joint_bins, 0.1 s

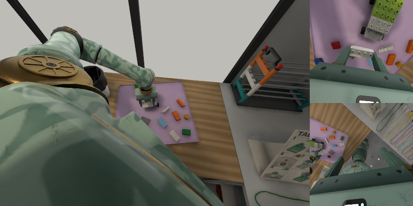R joints 128 34 -97 105 -98 116 -148, 391 -130 521, 0 0 -100, 0 -100 0, 110. L joints 59 74 -95 117 82 -73 -52, 311 360 117, 0 0 -100, 84 -54 0, 63. Torso joints 420. Base. Head 47 56. Camera 88 52 685, 38 41 -83, 73 -68 0

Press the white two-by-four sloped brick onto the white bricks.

128 128 128 128 128 128 128 255 128 123 132 117 134 127 118 119 128 128 128 128 128 128
